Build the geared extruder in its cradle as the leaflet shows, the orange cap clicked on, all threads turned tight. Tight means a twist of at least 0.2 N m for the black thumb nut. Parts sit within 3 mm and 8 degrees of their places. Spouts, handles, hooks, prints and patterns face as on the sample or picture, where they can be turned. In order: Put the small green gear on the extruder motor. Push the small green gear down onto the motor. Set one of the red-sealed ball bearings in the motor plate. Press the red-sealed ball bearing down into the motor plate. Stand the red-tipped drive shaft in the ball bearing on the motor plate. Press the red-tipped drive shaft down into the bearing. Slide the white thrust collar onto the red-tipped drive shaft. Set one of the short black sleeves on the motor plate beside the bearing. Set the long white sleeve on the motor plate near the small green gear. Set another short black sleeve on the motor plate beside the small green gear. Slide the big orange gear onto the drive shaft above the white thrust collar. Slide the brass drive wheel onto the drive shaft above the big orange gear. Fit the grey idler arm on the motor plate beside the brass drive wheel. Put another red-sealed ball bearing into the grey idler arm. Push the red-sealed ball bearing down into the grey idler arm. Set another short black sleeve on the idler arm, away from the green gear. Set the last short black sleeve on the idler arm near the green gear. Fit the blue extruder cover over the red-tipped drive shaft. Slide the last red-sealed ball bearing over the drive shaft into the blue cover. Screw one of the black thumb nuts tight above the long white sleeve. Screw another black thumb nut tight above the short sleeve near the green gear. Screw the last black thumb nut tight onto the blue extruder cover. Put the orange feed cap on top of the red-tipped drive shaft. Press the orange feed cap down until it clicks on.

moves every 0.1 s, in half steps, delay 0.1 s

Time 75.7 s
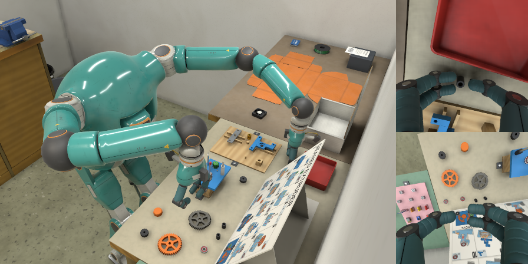C540 R496681400500600500562500579018t500482629i512517630m488517630e422637398 L589733490500600500471500404018t500518629i512483631m488483631e548659550

hold
hold
hold
Lt500494500i500505500m500505500
hold
Li500505500m500505500
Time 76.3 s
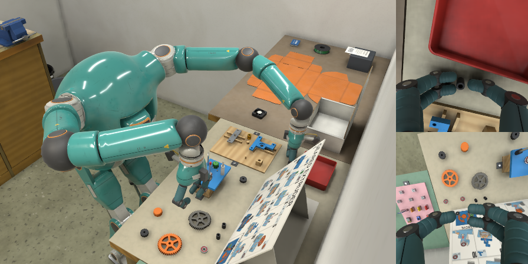C540 R496681400500600500562500579018t500482629i512517630m488517630e422637398 L589733490500600500471500404011t500514629i512486631m488486631e548659550

Lt500496500i500505500m500505500
Li500505500m500505500
Lt500497500i500505500m500505500
Lt500501500i500501500m500501500
Lt500499499i500501499m500501499
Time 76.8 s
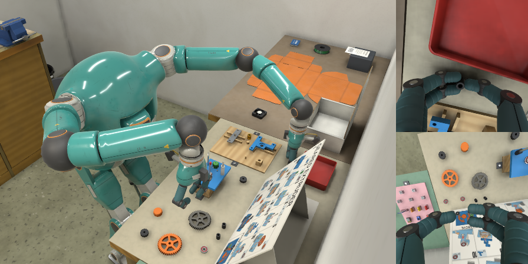C540 R496681400500600500562500579018t500482629i512517630m488517630e422637398 L589733490500600500471500404004t500512630i512491632m488491631e548659550

Lt500499498
Lt500497499i500502499m500502499
hold
Lt500498499
hold
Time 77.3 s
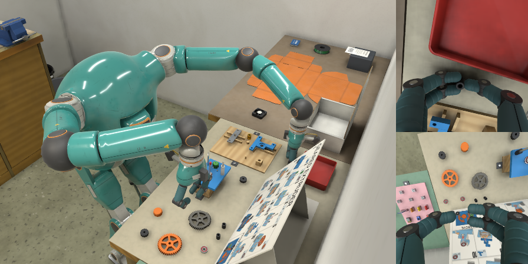C540 R496681400500600500562500579018t500482629i512517630m488517630e422637398 L589733490500600500471500404003t500511630i512491631m488491631e548659550

L498496499
L498488499
L487478497
L468470493
L445466486
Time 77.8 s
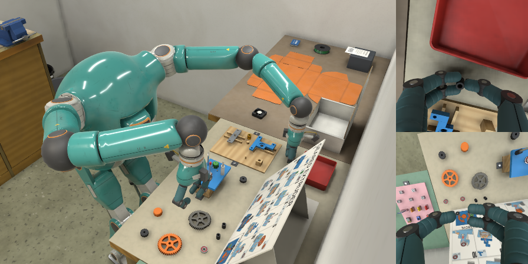C540 R496681400500600500562500579018t500482629i512517630m488517630e422637398 L586729489501600500471500404003t500511629i512491631m488491631e548656552

L426462481
L410462476
L404462474
L402464473e493468500
L399464473e492468494
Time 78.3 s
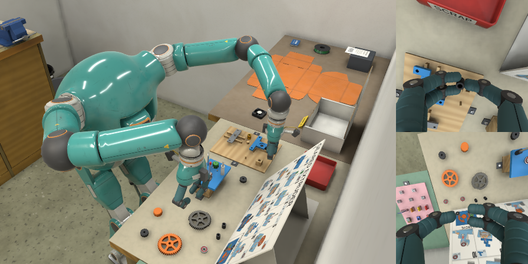C540 R496681400500600500562500579018t500482629i512517630m488517630e422637398 L562719483501600500471500404003t500511629i512491631m488491631e546648555

L399464473e491470488
L401464475e492474481
L401462472e489472474
Re500500500 L399466473e486472469
L401464475e484470465
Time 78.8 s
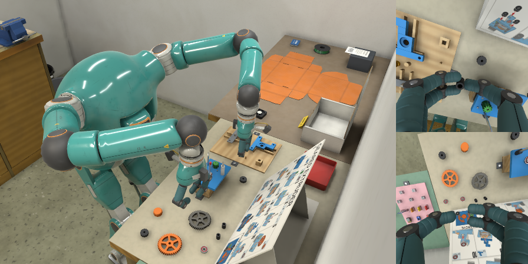C540 R496681400500600500562499579018t500482629i512517630m488517630e422636398 L535709475501600500471500404003t500511629i512491631m488491631e543640549

L401464475e483476459
L407464474e480472460
L414478477e478476456
L435490483
L459502488
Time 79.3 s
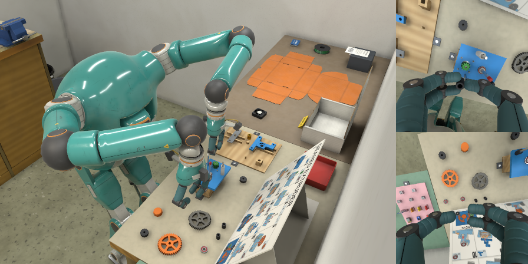C540 R495681400500600500562500579018t500482629i512517630m488517630e422636398 L512702469501600500471500404003t500511629i512491631m488491631e538634538

L481508495t500499500i500503498
L494506498499500502500
hold
hold
L503502500
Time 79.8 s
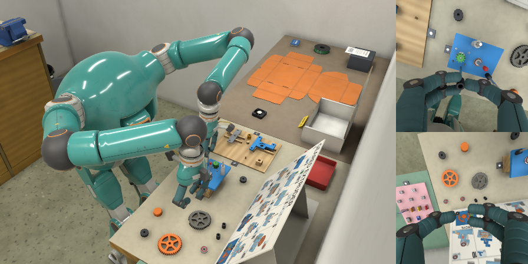C540 R496681400500600500562500579018t500482629i512517630m488517630e422636398 L509703468500600500471500404003t500512630i512491630m488491631e538634536

L503506500502500501500
L503510500
L500514500
L500520500
L500526500
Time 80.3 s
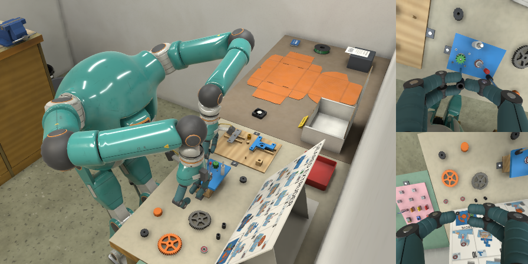C540 R496681400500600500562500579018t500482629i512517630m488517630e422636398 L510706468500600500471500404003t500512630i512492630m488491631e539636536

L500528500
L500530500
L500530500t500498499i500501500
L500530500
L500528500
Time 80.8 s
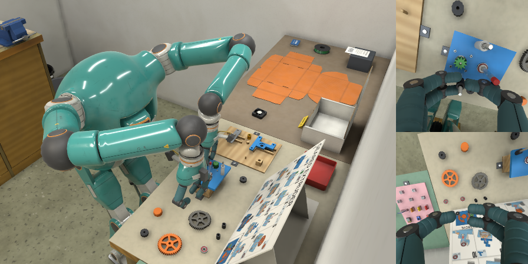C540 R496681400500600500562500579018t500482629i512517630m488517630e422636398 L510714468500600500471500404003t500512630i512491631m488491631e540640534

L500528500
L500524500
L503520500
L503516500
L503506500
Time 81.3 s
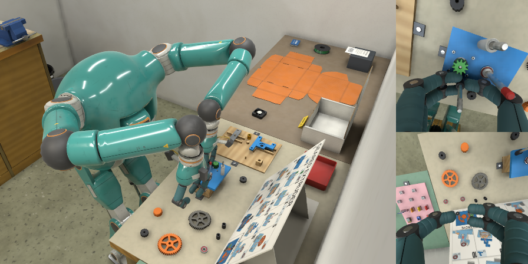C540 R496681400500600501562500579018t500482629i512517630m488517630e422636398 L509719468500600501471500404003t500511629i512492630m488492631e540642534

hold
hold
R496514499500492500500t500499500i500501500m500501500
R490532500500482500500 L503498500t500500499i500499500m500499499
R480558497500470500500 L503484500t500503500i500496501m500496500
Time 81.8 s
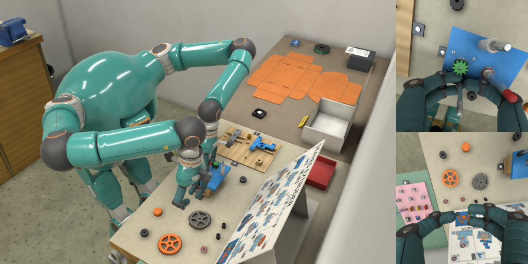C540 R494684400500600500557500582019t500481629i512518630m488518630e421638397 L510719469500600500471500404003t500511629i512492630m488491631e540642534

R472580497500458500500 L503462500t500505500i500493500m500493500
R465596496500452500500 L501432498t500505500i500493500
R462600496500448500500 L502408501t500503500e486450515
R462600496501446498500 L507400508i500498500
R465596496501450498500 L515408519
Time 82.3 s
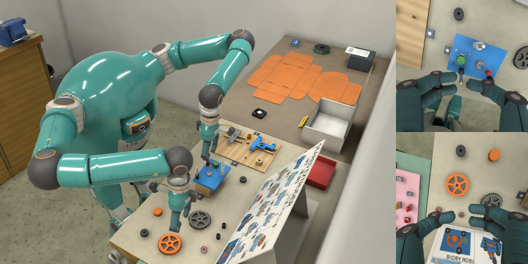C540 R486709398500600500515500599020t500481629i512518630m488518630e411648391 L511700469500600500471500404015t500517629i512484631m488485631e538633538

R470586497500456500500 L537438541
R476568499500464500500 L558468559
R483548499500474500500e488512496 L571494575
R490528500500484500500 L574512577e515512592
R496510499 L573520579
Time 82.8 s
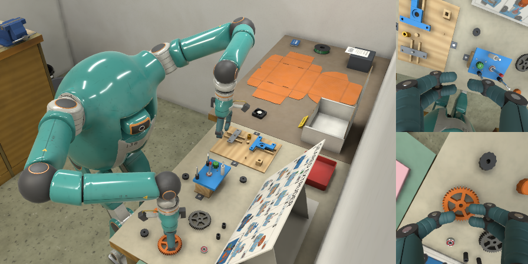C540 R480726398500600500485500599020t500481629i512518630m488518630e407654389 L526693485500600500471500404016t500517629i512484631m488485631e541632558

R498502499 L572518577
L574520577
L574520577
L568518569
L556514558
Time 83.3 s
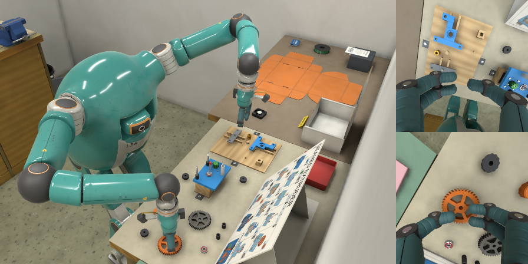C540 R480726398500600500485500599020t500481629i512518630m488518630e406654389 L545698506499600500471500404016t500517629i512484631m488485631e542638580

L538510542
L523506525e492498524
L510502510
L503500502
hold
